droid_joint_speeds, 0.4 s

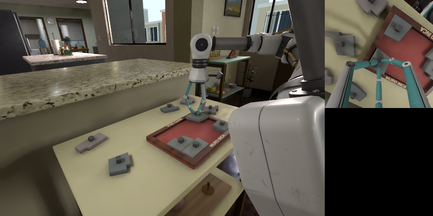R joints 141 62 -109 112 -76 92 130, 539 -243 789, 0 0 -100, -15 99 0, 13, tips 0 -10 199, 12 7 199, -12 7 199. Torso joints 94. Base. Camera 82 280 1104, 75 -53 -39, -59 -80 -4

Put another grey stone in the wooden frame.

[-0.03, 0.01, -0.01, -0.01, -0.03, -0.02, -0.02, 1.00, 0.000, 0.000, 0.000, 0.000, 0.000, 0.000, 0.000, 0.000, 0.000, 0.000, 0.000, 0.000, 0.000]
